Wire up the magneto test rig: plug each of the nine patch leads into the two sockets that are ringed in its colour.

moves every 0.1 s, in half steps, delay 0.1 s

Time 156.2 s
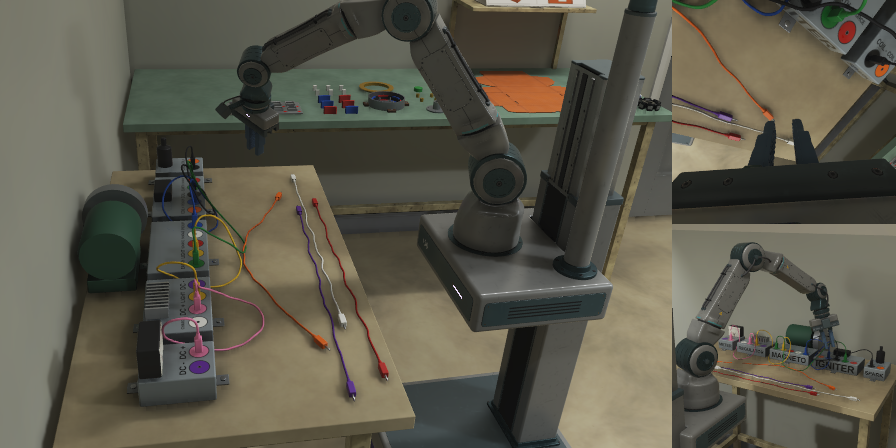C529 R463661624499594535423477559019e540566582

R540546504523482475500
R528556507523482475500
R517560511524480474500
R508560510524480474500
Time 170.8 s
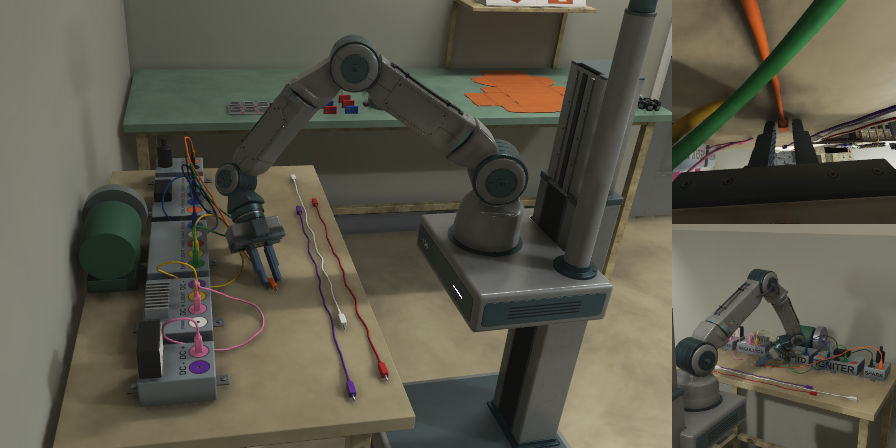C529 R477695536538564434587500550019e514592579

hold
R500502500500500500481
hold
hold
hold
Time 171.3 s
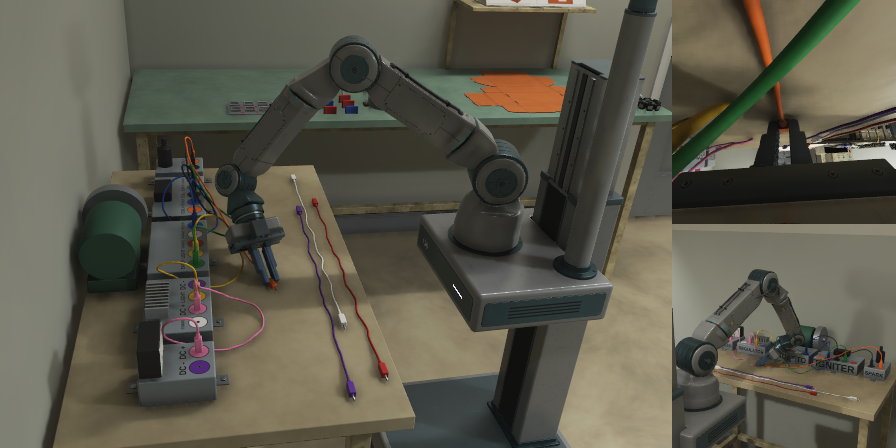C529 R477695536538564433587500550011e514592579

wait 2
R498492505503496508500
R495480510507490514500
R492456518511486524500
R489440523515482529500
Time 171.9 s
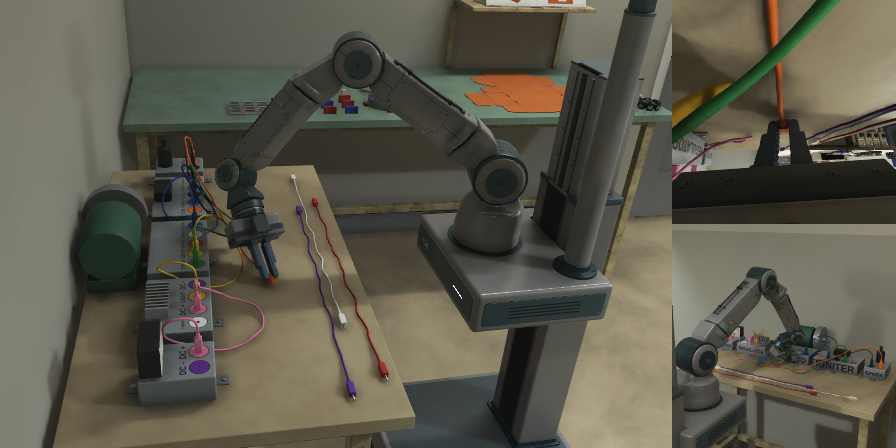C529 R476691538535570438583506555011e517587578

R486426526516480532500
R486424524516478532500
R486422524514478531500
R486422524514480531500
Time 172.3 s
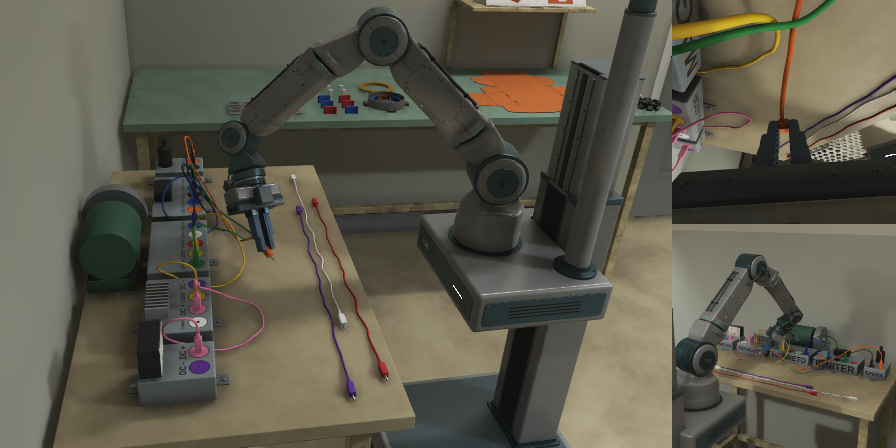C529 R473676544526583451571517568011e529574575

R483424528516480531500
R479428531516480531500
R470438541516480531500
R463450550514480533500
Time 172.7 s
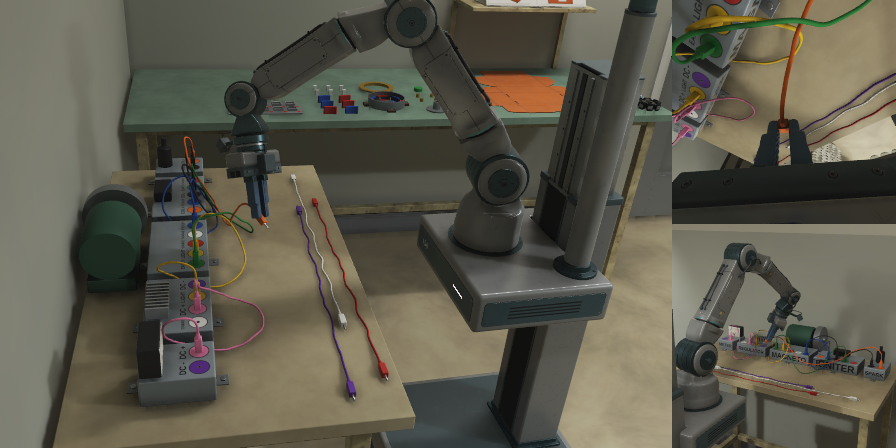C529 R469661550512592463556524579011e540566574

R455466557514478533500
R450480561516478531500
R446492562516480531500
R446498562514480533500
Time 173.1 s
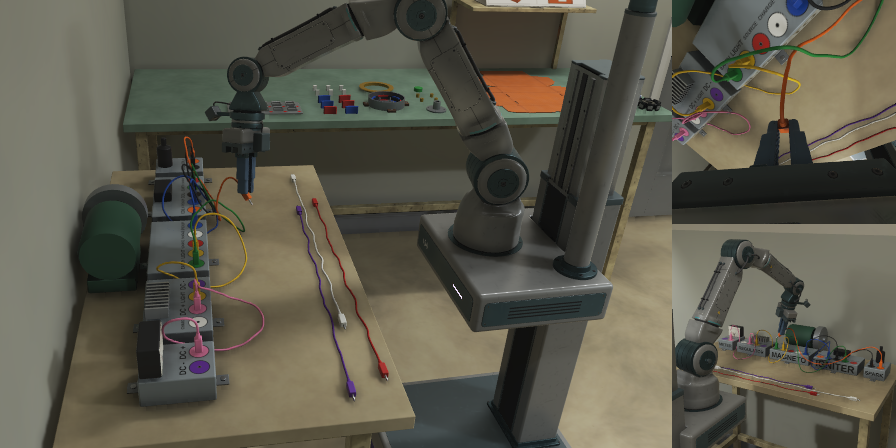C529 R459656562495596474538526589011e542564576

R446500562514480533500
R446500562516480532500
R444502563516480532500
R446500562514480533500
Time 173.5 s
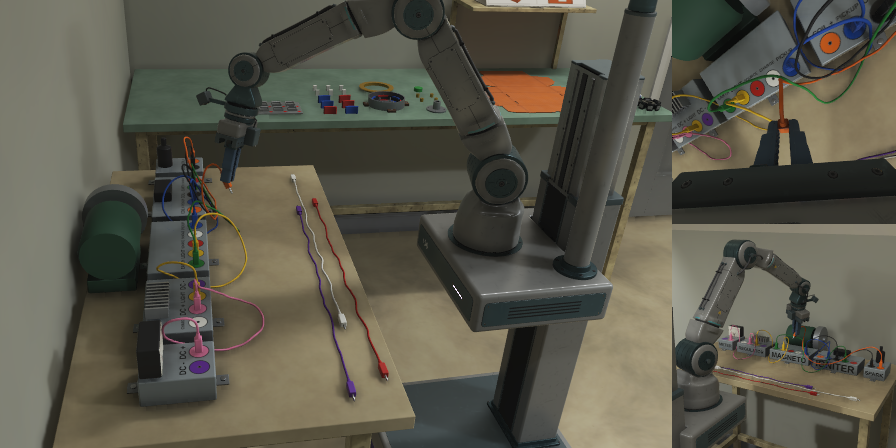C529 R447656575476595482518522596011e542565580

R446502562514480533500
R446508562514480533500
R448522555514480531500
R452538550514480531500
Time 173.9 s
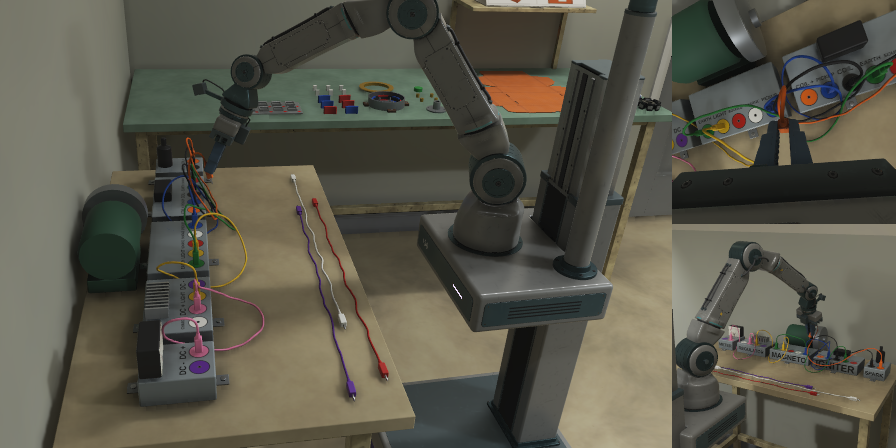C529 R436658588457589486499515599011e540567586

R461556533514480533500
R472566521516480532500
R482562509512484527500
R490552502509488520500
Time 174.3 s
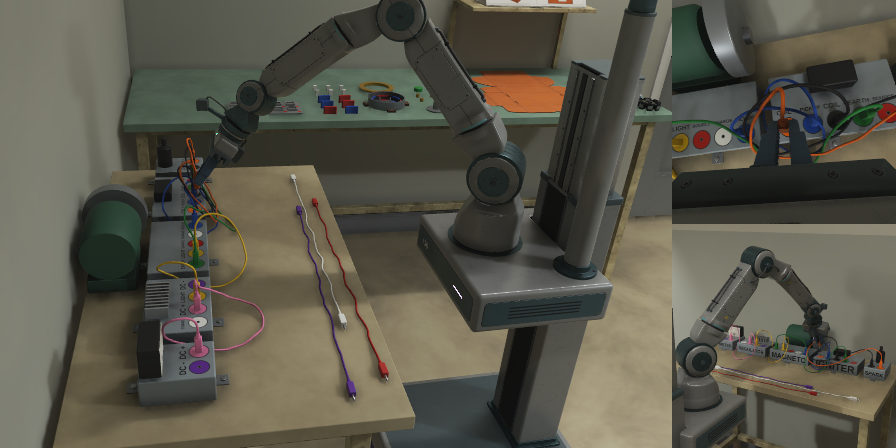C529 R430670593440579488484503599011e536572597

R496536500504494511500
R499522496
R499508498
hold
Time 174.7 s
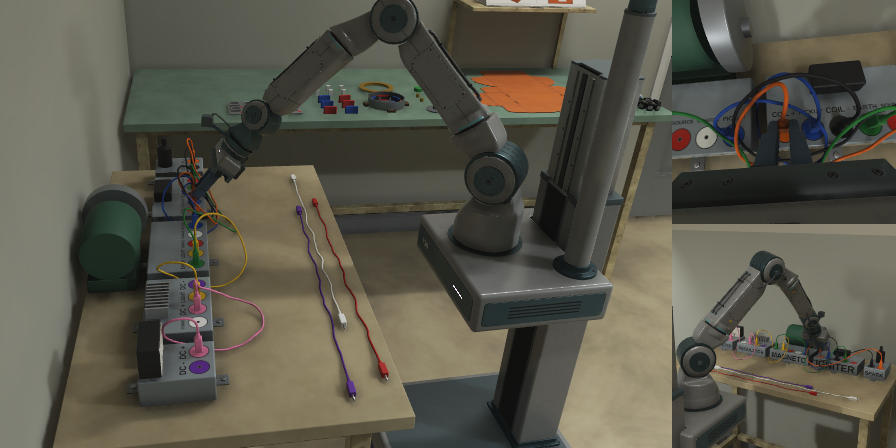C529 R429676593437577488481500598011e534575602

R500500500
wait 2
R497504499
R497506499500498500500
R498510501
R500510500
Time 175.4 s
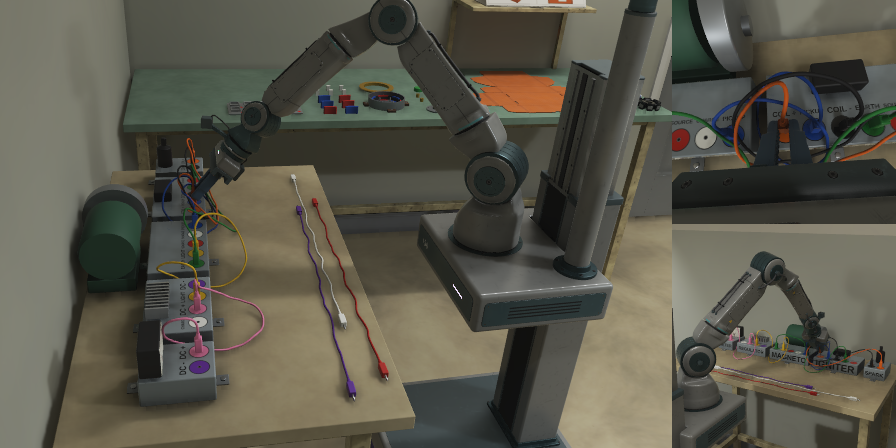C529 R429677593437577487480500598011e534576603

R500512500
R500512500
R500514500
R500516500
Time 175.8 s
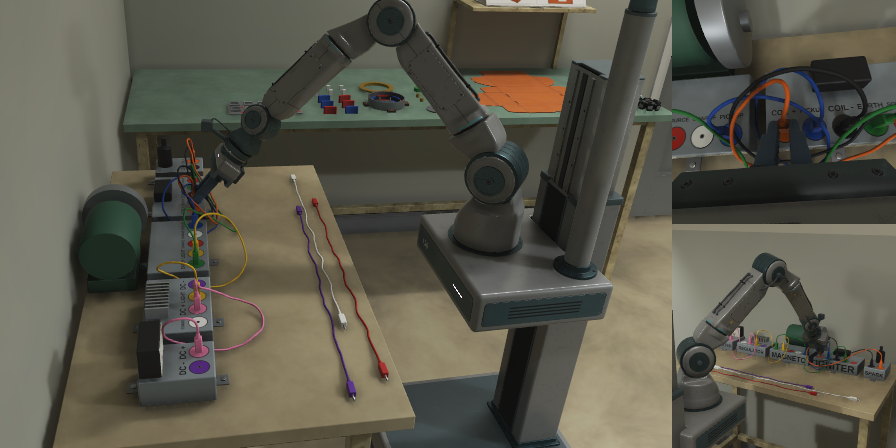C529 R429678593437576487480500598011e533576604

R500518500
R498520501
R498520501
R498524501
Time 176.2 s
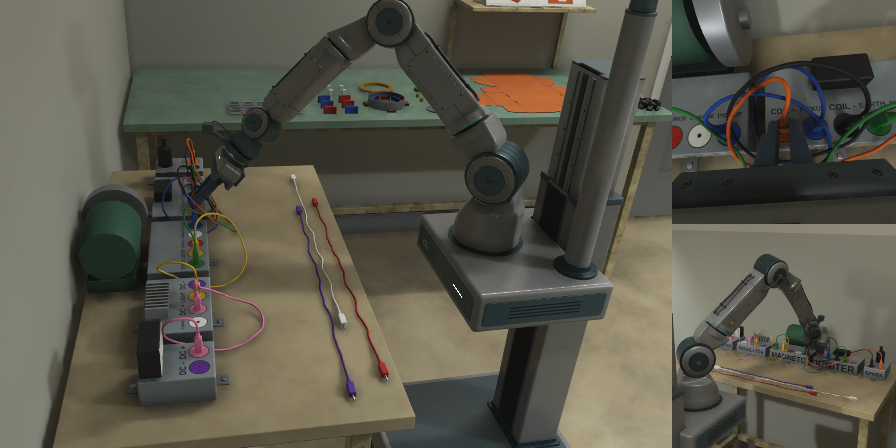C529 R429680593436576487480500598011e532578605

R498528501
R498532501
R497532499
R498502501499500498500
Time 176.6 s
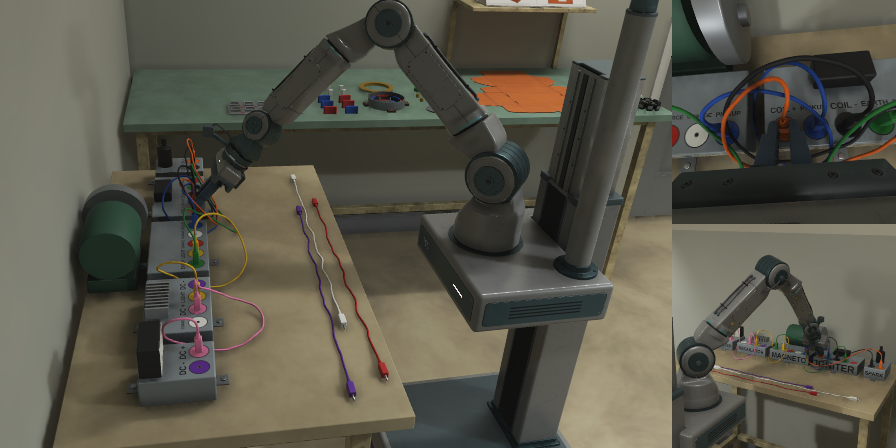C529 R429681593436575487480500598011e532578607

hold
hold
hold
hold
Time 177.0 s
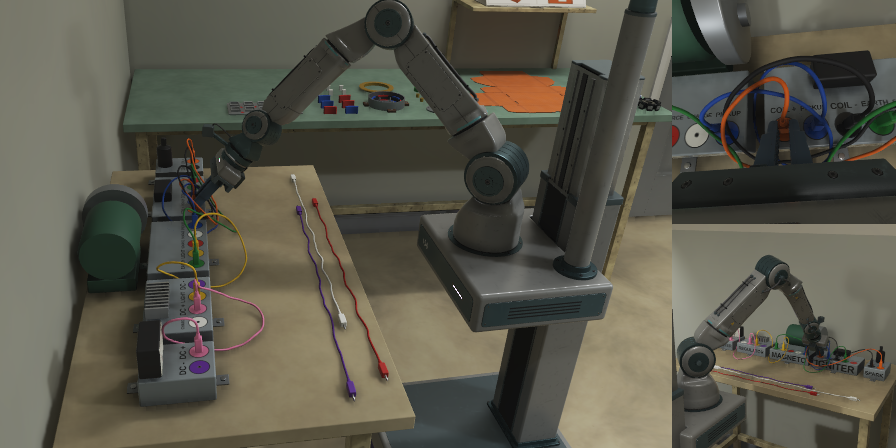C529 R429681593436576487480500598011e532578606

hold
R500498500501500497500
R500494500
hold
R500494500
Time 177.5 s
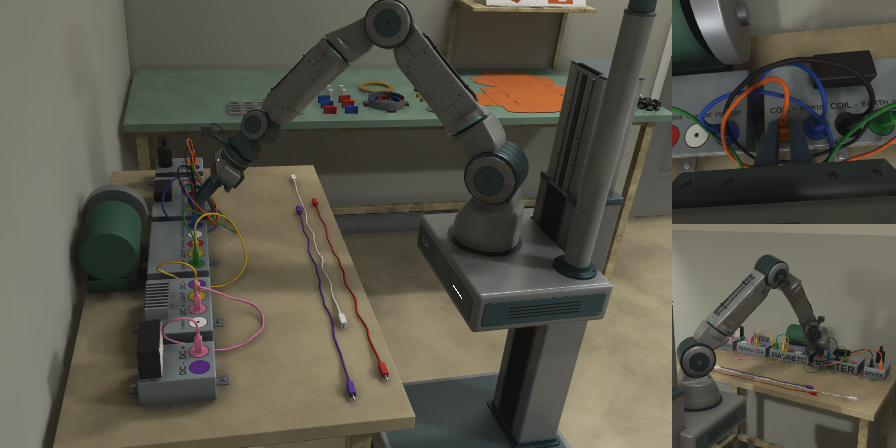C529 R429681593437577488480500598011e532578605

hold
hold
R500500500
hold
hold
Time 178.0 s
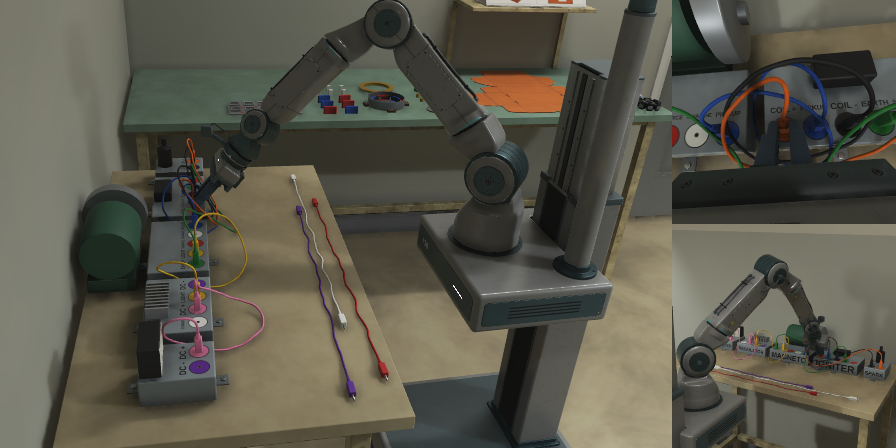C529 R429681593437577487480500598011e532578605

hold
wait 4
R500500500500500500510
R500500500500500500508
hold
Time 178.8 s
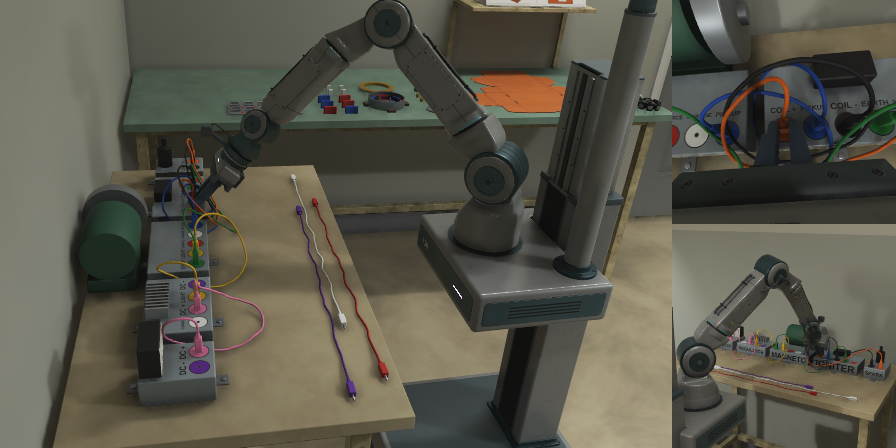C529 R429681593437577487480500598020e532578605

hold
R502498499502498499500
R509488501507494495500
R518474502514490491500
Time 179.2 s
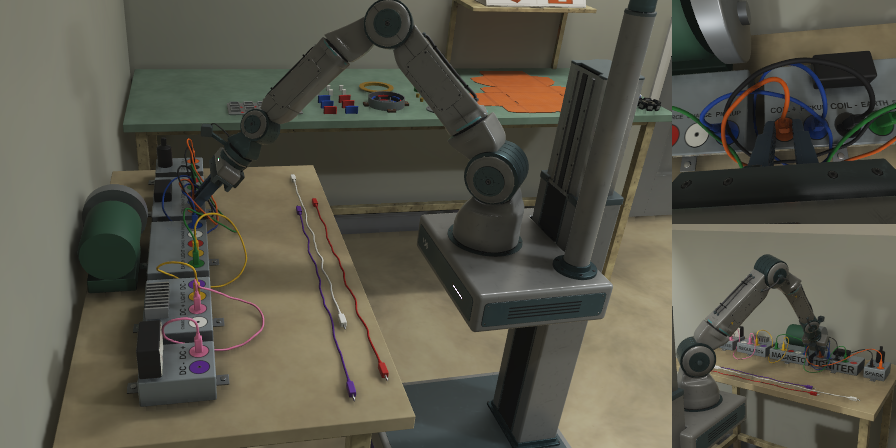C529 R429680593438578488478498598019e532577603

R531456503520484486500
R541442508525478482500
R547432511527476481500
R547430512527478481500
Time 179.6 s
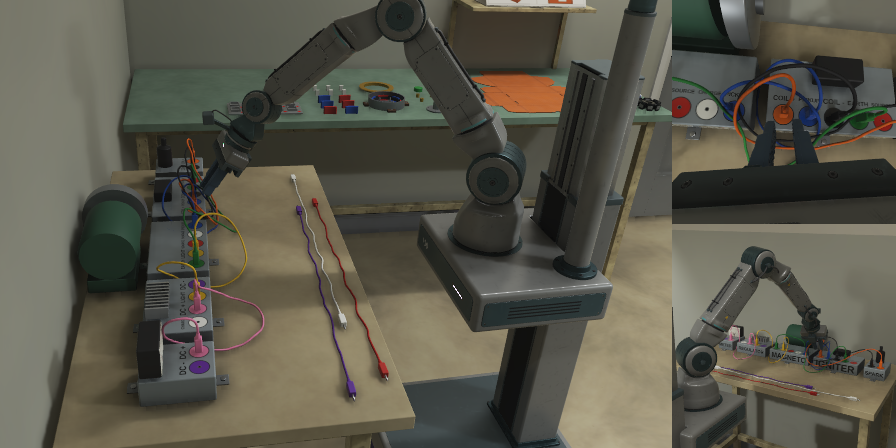C529 R437669594448585493464485592019e539568591

R551438522528478479500
R552448538528476479500
R554466553529476481500
R553484564529476481500
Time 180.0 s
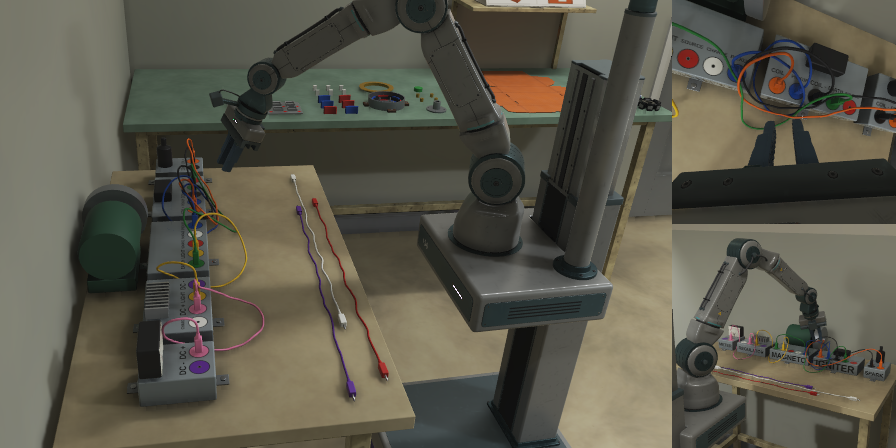C529 R447658602461592504447474580019e547562586

R554496565528476479500
R552502571527476480500
R552504571527476481500
R552504571529478481500
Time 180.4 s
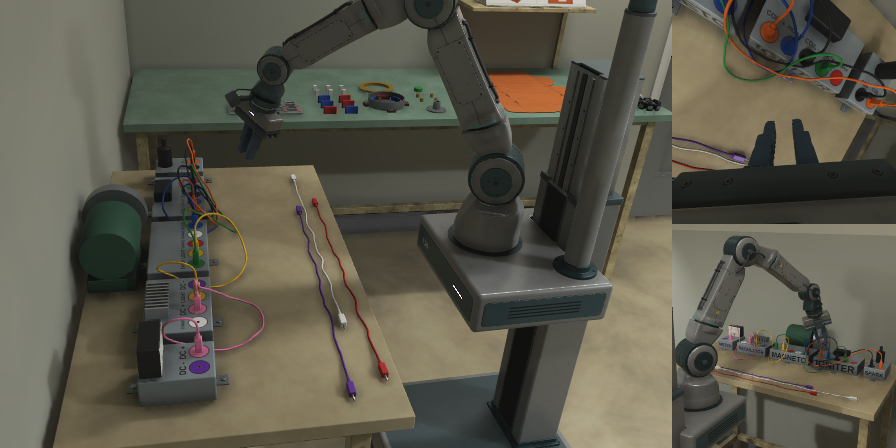C529 R458658616472594516430468564019e550561587

R551502569529478481500
R549502569527476481500
R550502571527476481500
R552504571529476481500
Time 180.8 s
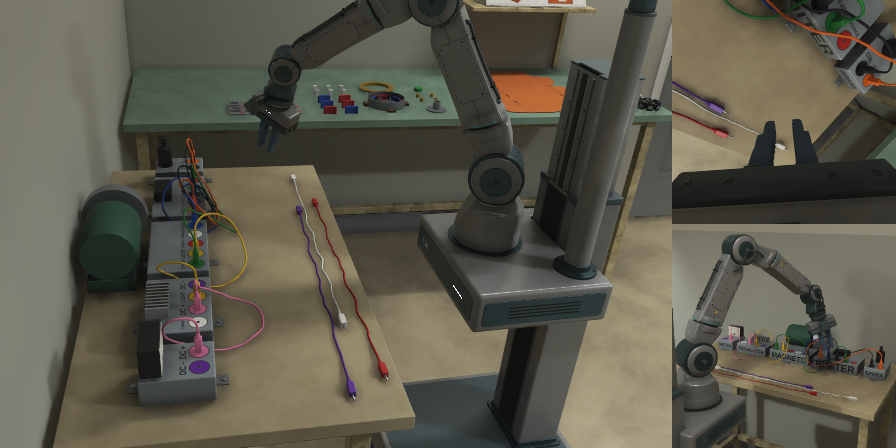C529 R469659630480593531416467544019e552560587

R551504569529476481500
R551508569529478481500
R546518568527478481500
R541532564527476481500
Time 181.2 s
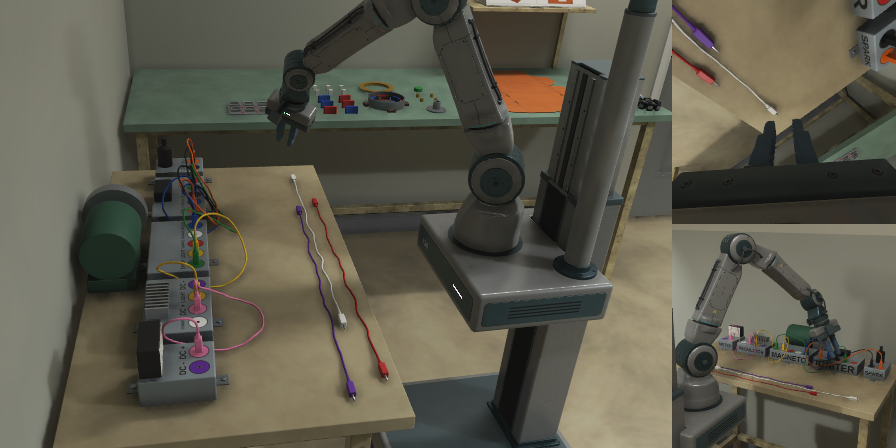C529 R479661645486587547407472523019e553559587

R531550555529476481500
R520564544529476481500
R509574529529476481500
R503576520527476481500
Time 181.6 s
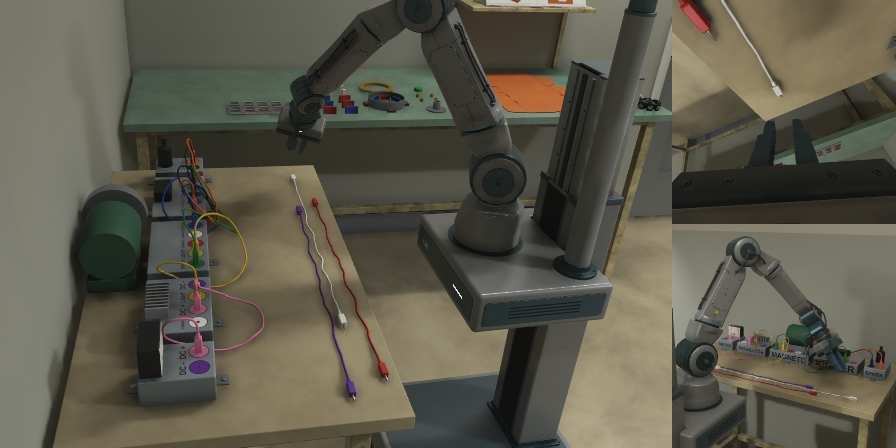C529 R484673654488578561401483501019e543564584

R499566513528476483500
R497552510528478483500
R498534505524482485500
R497522503517486489500
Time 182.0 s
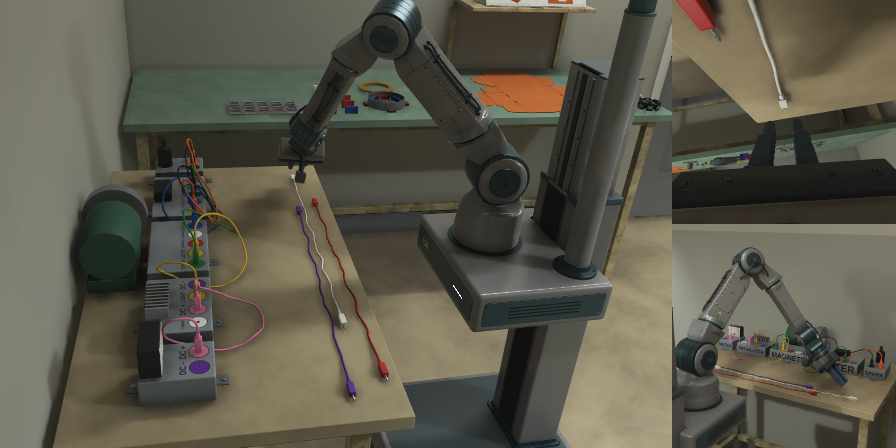C529 R483684656486567573401497484019e528575574

R499510503509492495500
hold
hold
R498516518500498500500
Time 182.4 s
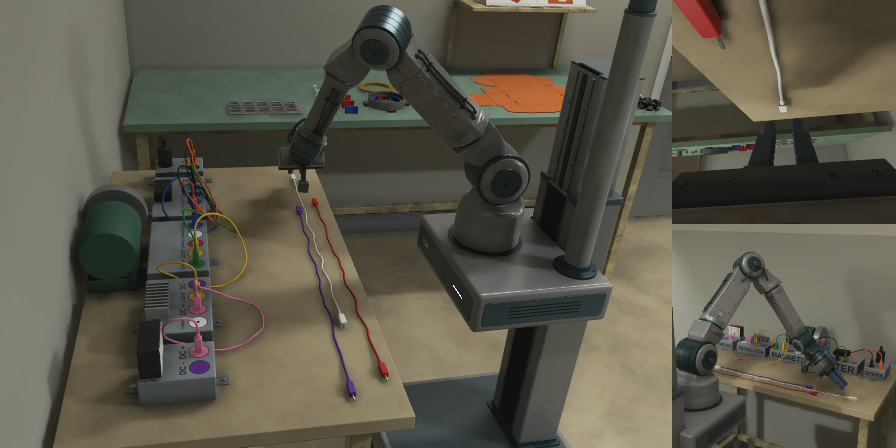C529 R483686657485564575402500481019e526577572

R495532534
R493538539
R494532530
R496524518
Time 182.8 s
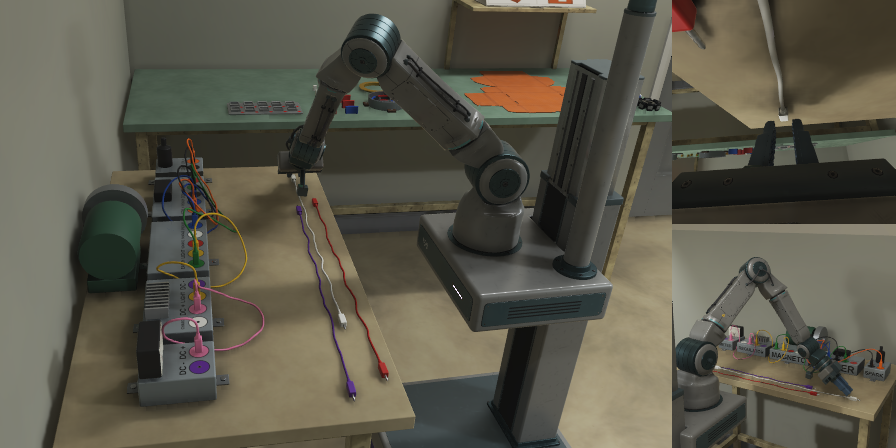C529 R482692663484564575402500480019e520584576

R498516511
R498510507
R499508503
R498506501
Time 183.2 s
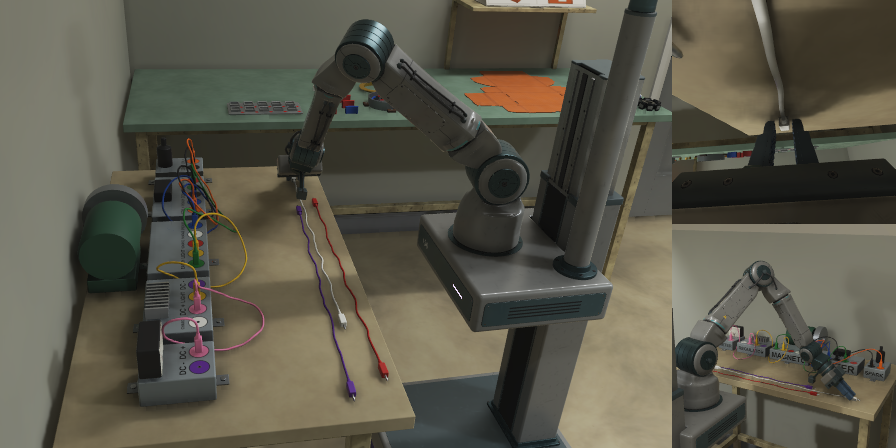C529 R482695665484564575402500480019e518586578

R500504500502500499500
hold
R500502500500500500481
hold
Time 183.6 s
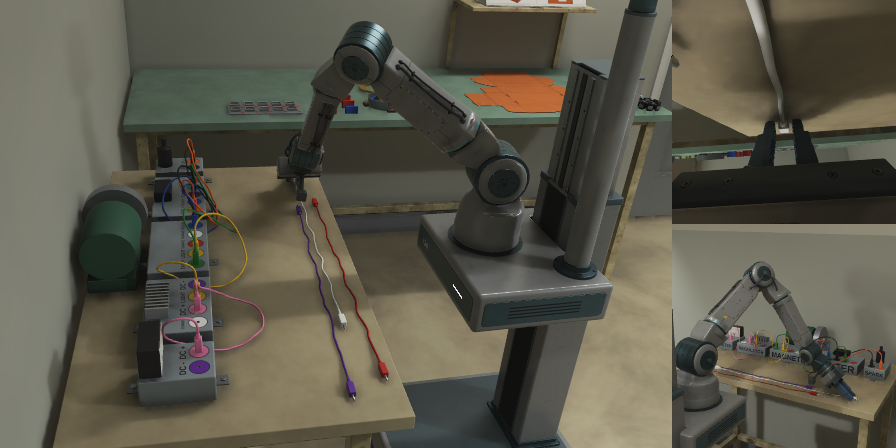C529 R482695665484564575402500480011e518586578

hold
hold
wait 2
R502490495492504503500
R504474488486510507500
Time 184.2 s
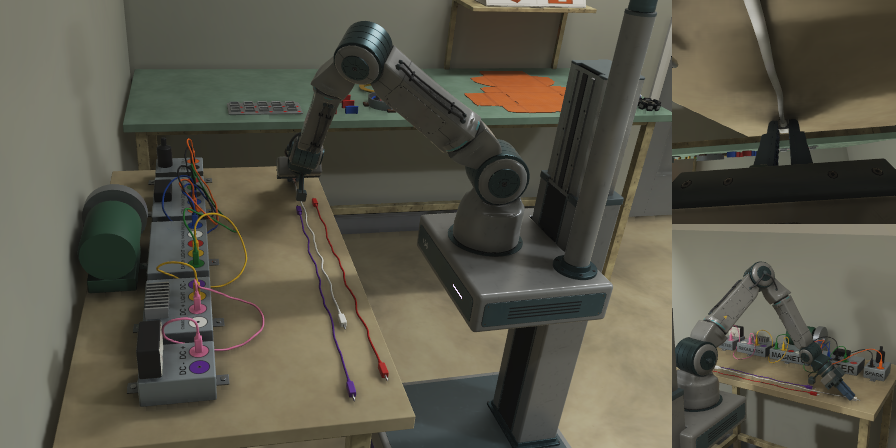C529 R482695665485565574402499481011e518585578

R504444477480518514500
R507424466475522518500
R508410463473524519500
R510406464471524519500
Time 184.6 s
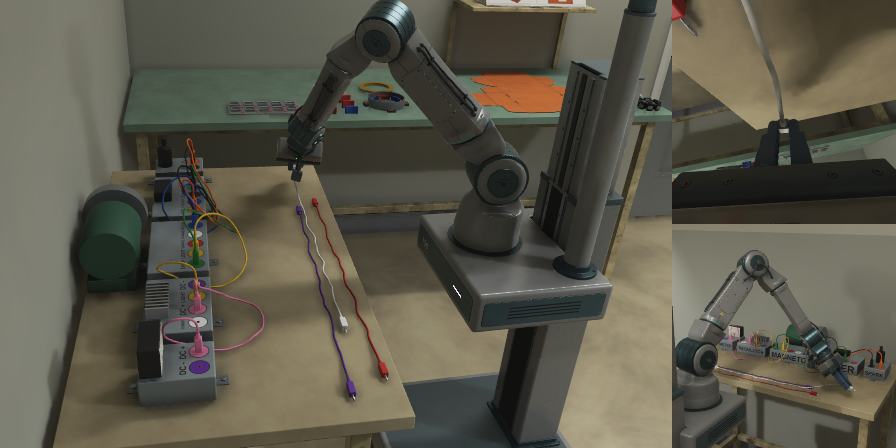C529 R483681659486575565401486496011e534571582

R505404462470524517500
R502404459470524517500
R491416448470526517500
R480434433471526519500
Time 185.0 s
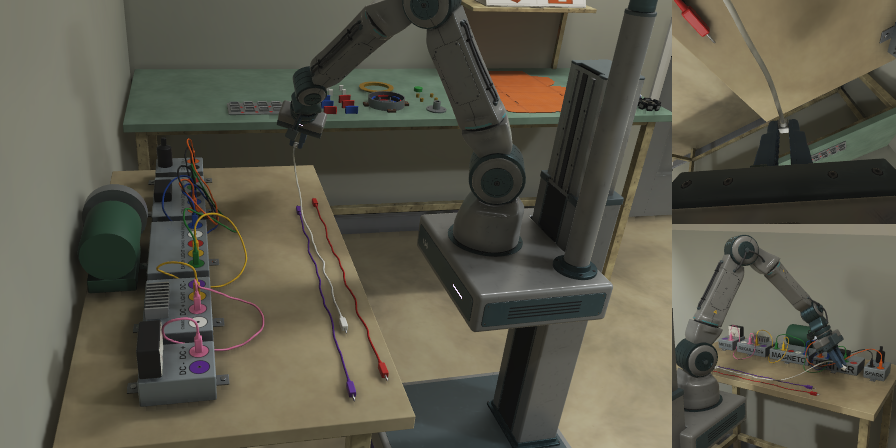C529 R483662650486585551405474517011e554559587

R463458418473524519500
R455478412473524519500
R452494409470524517500
R450500410471524519500
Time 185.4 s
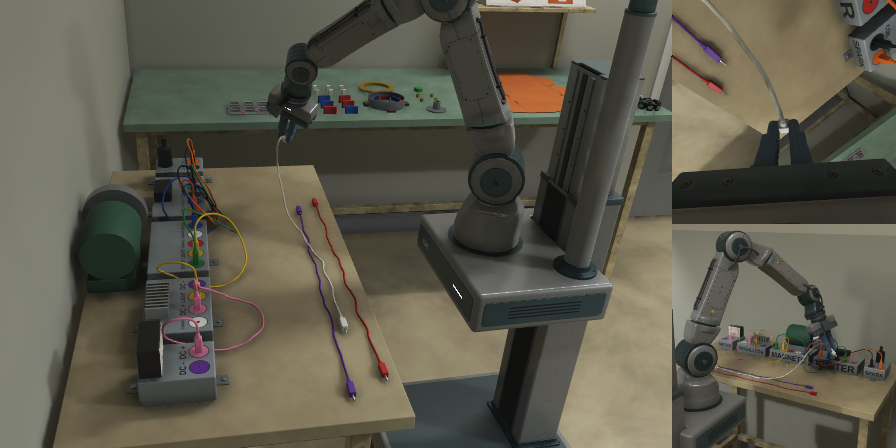C529 R475656632482592536414468539011e557557586

R448500411471524519500
R447500409471524519500
R450500410471524519500
R450500410473524519500
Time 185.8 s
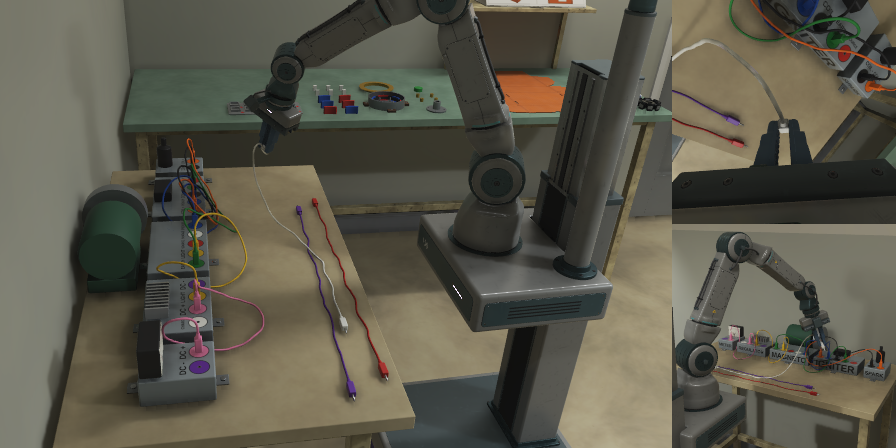C529 R464656613474594520427467560011e555558584

R450500410473524519500
R449502408471524519500
R449500408471522519500
R450500410473522519500
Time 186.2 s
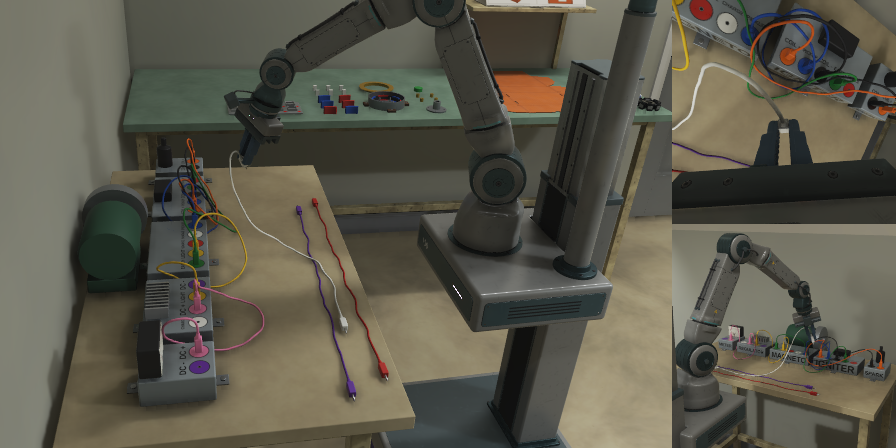C529 R454656594464593507443472577011e552559581

R448500411473524519500
R448502411472524521500
R449510412472524521500
R452522417471524519500
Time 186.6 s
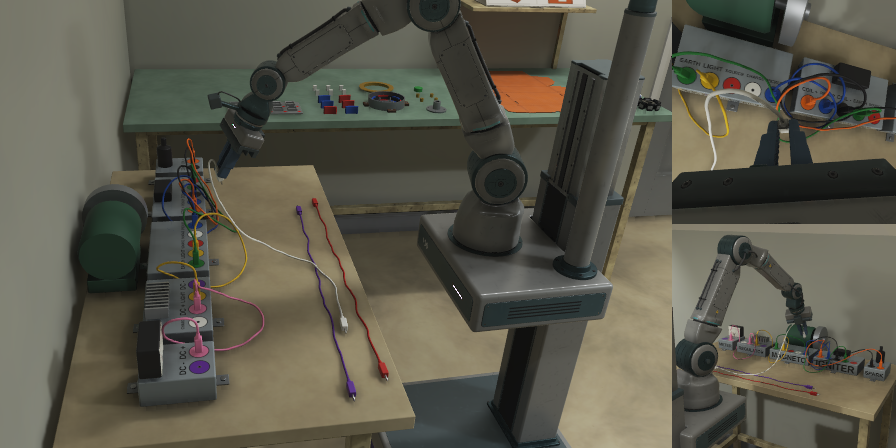C529 R443657576452587496461482590011e548561578

R455548431471524519500
R463566452473522519500
R476572475478520516500
R486564490483514513500
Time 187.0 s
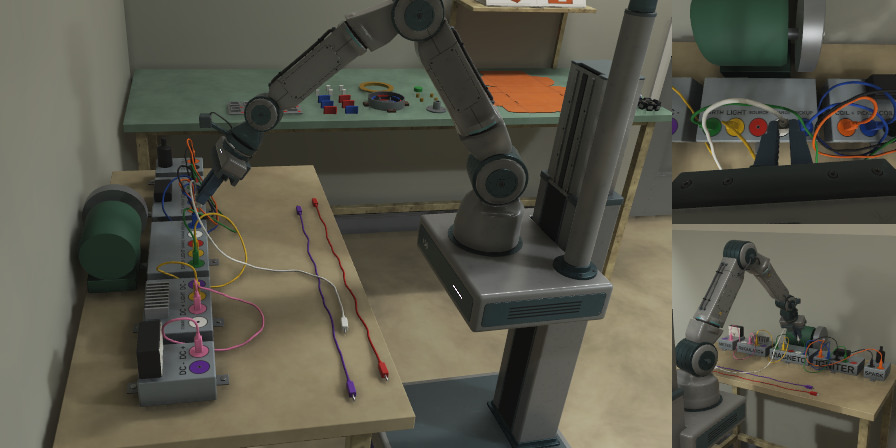C529 R435668565440579489477496597011e539567578

R492546496490508508500
R496528501
R500512500
hold
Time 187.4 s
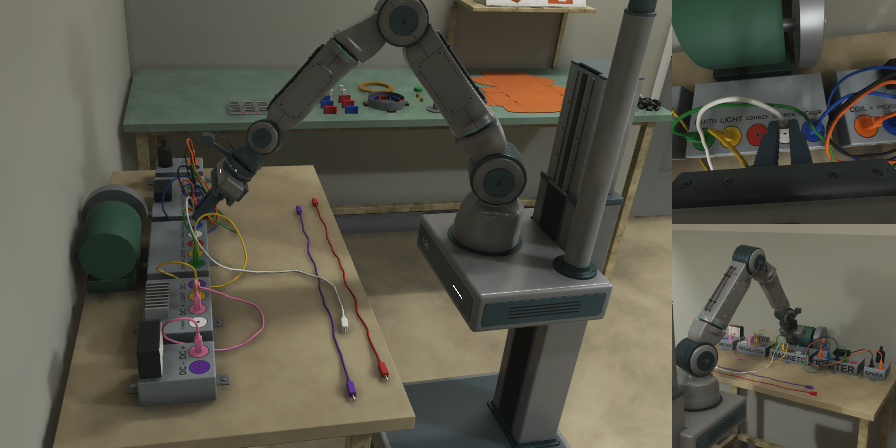C529 R434675565437577488481500598011e535570582

R500500500
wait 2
R500502500
R500506500
R500510500
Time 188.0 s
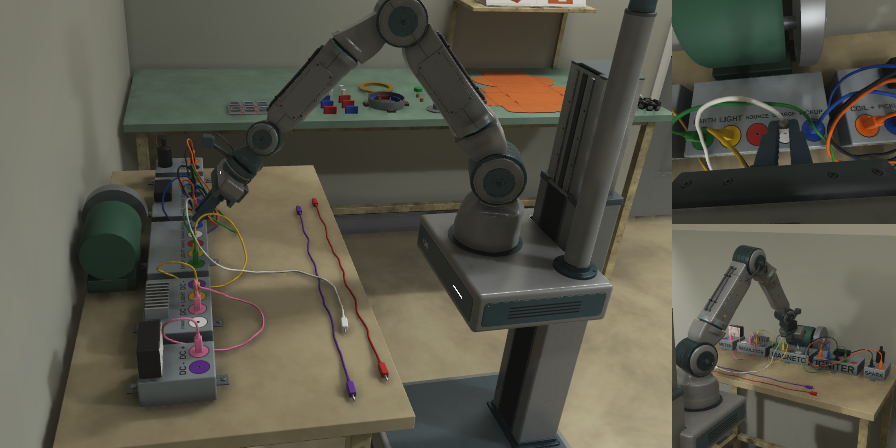C529 R434676564437577488481500598011e534570582

R500512500
R500512500
R500512500
R500514500499500498500
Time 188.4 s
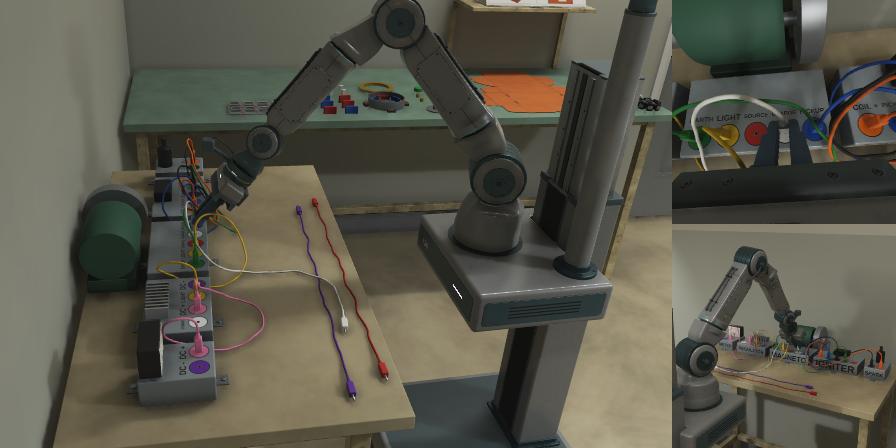C529 R434677564437576488481500598011e533571582

R500520500
R500520500
R500516500
R500520500
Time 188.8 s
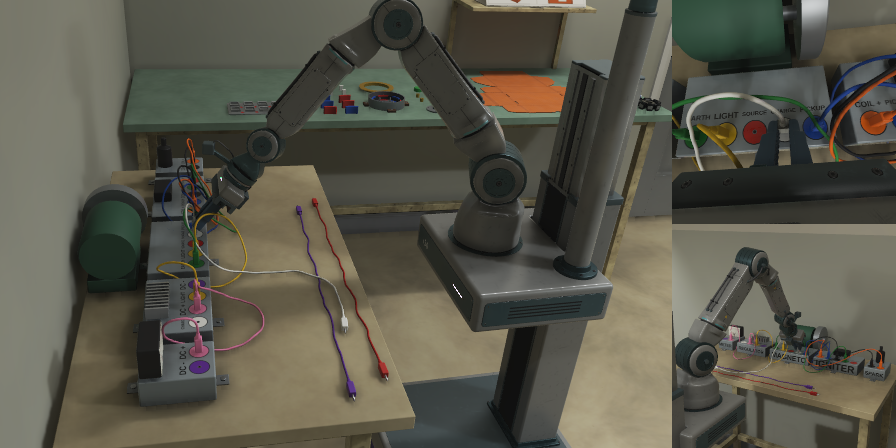C529 R434680565437577488481500598011e532572583

R500524500
R500526500
R500524500
R500528500
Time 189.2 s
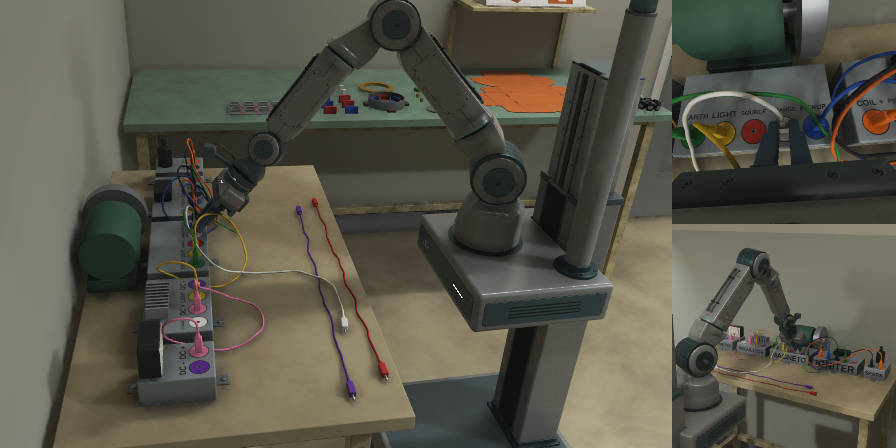C529 R434681565436576488481500598011e531573583

R500534500
R500538500
R497504499500500496500
hold
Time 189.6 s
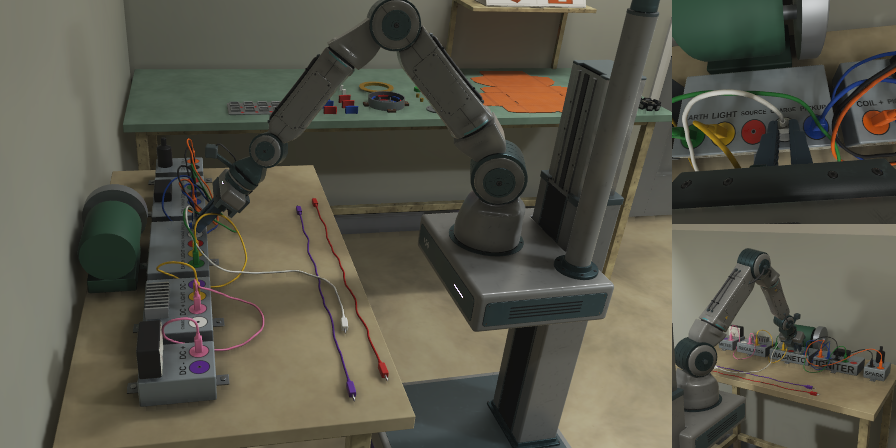C529 R434681565435575488481500598011e531573584

hold
hold
hold
hold
R500498500499500498500
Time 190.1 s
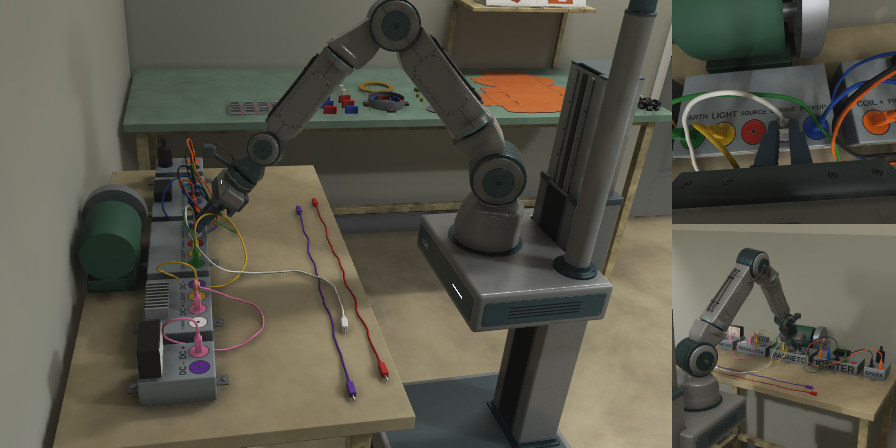C529 R434681565437576488481500598011e531573583

R500496500
R500494500
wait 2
R500500500
hold
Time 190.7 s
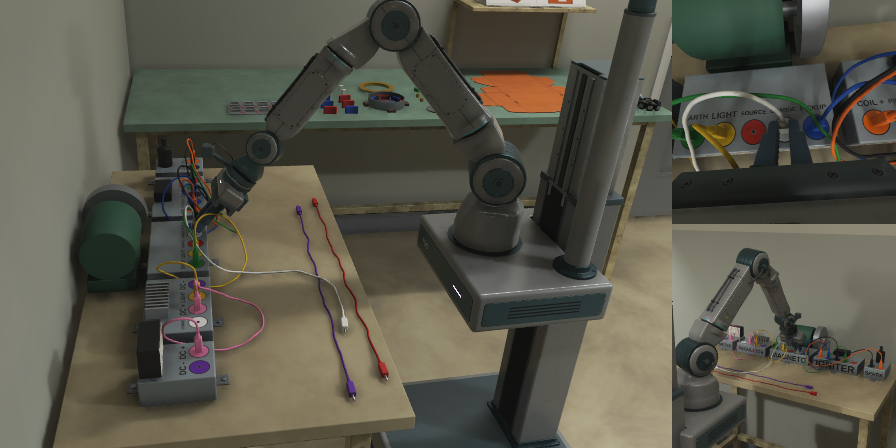C529 R434681565437577488481500598011e531572583

hold
hold
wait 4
R500500500500500500510
R500500500500500500508
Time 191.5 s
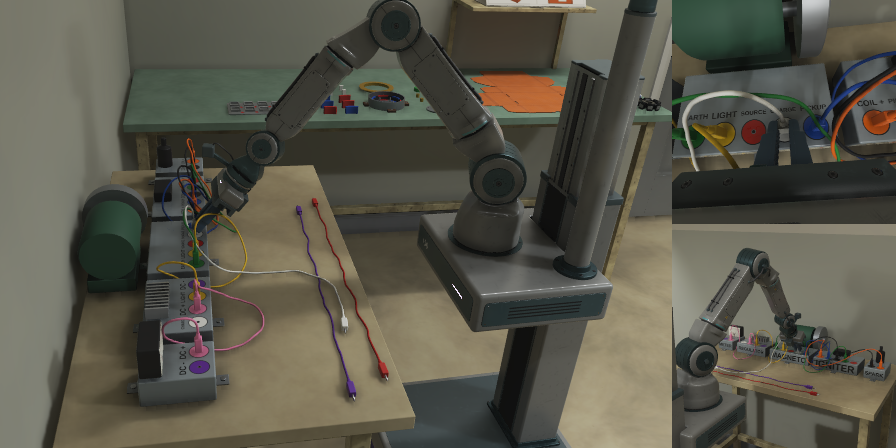C529 R434681565437577488481500598011e531572583

hold
hold
R503498501499500498500
R509488501495504493500
R518474504490512489500
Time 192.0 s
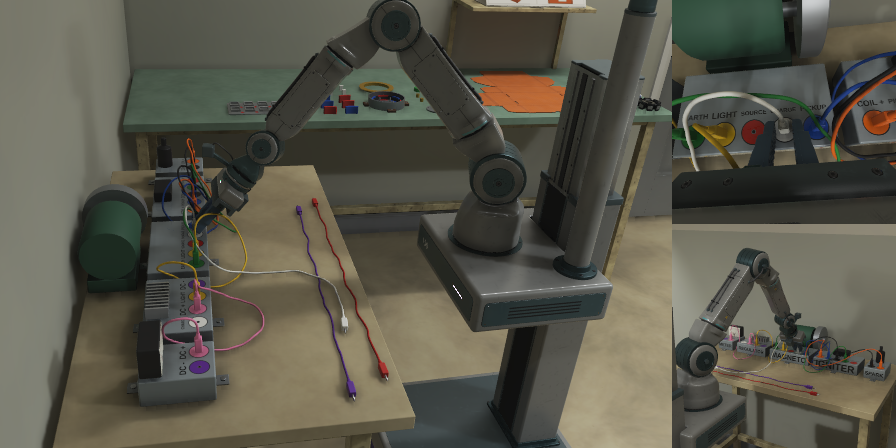C529 R434681565438577488481501598019e532572583

R532454505485518482500
R544442509483522476500
R548430508480524475500
R551430505480524473500
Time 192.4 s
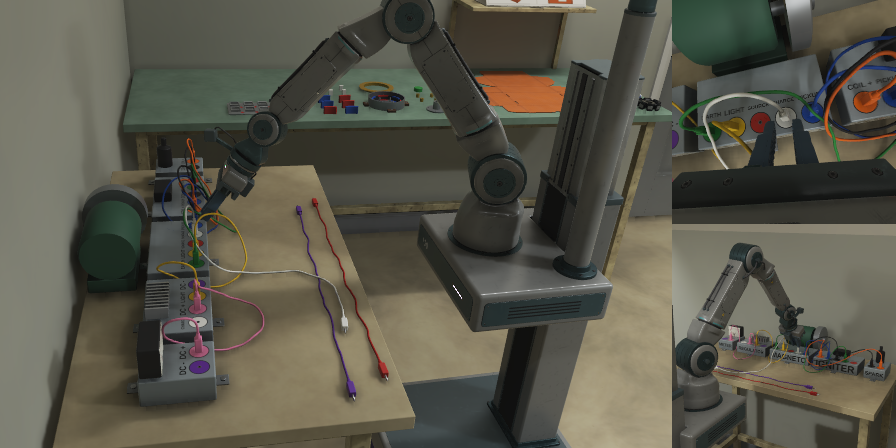C529 R441671566447584487495513599019e542565579

R556436494480524473500
R561450480480524473500
R566468465482524475500
R569484455482524475500
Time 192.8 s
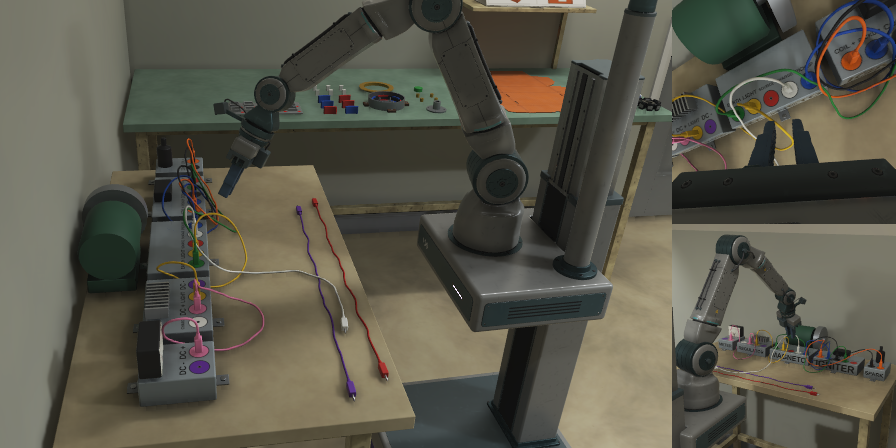C529 R453659564460590482516526595019e552559575

R572496448480524475500
R570502447480524473500
R570504447480524473500
R570504447480524473500
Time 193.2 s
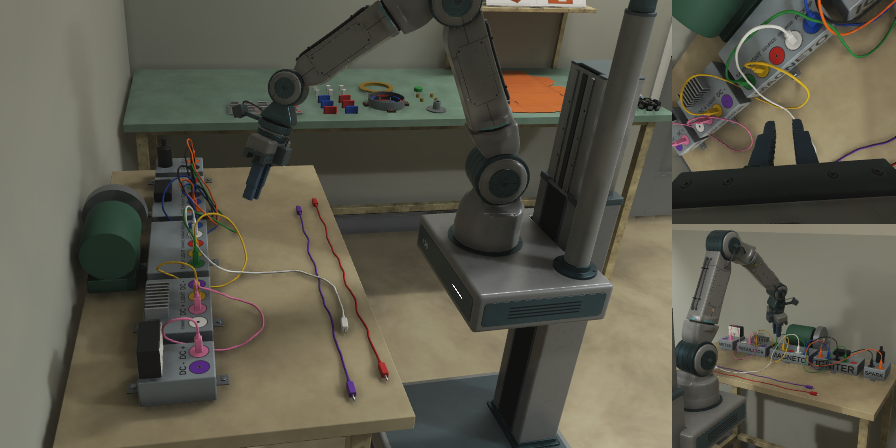C529 R468658553473593475537534586019e559556573

R572502446480524475500
R570502447480524475500
R569504445480524475500
R569504445480524473500
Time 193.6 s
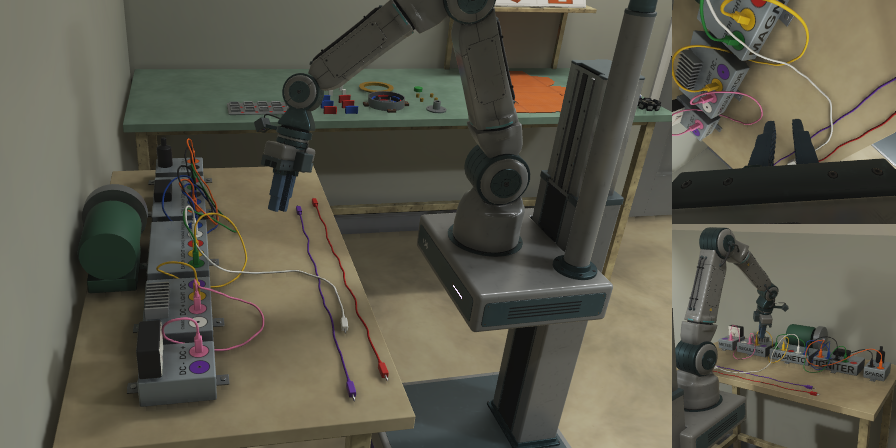C529 R482658542484593466558537573019e564554572

R570502447480524473500
R568502447480524475500
R570502447480524475500
R570506447480522475500
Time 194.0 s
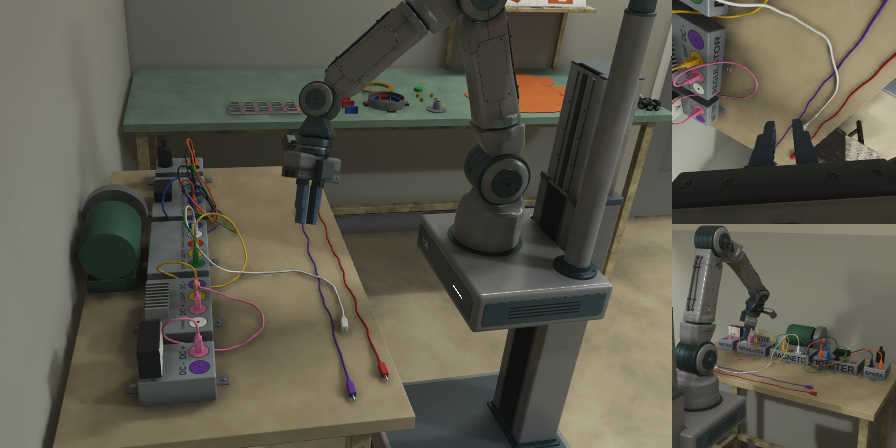C529 R497659531494589455576534556019e569553572

R565516446480522475500
R560530448480524473500
R547548455480524473500
R535564462480524475500
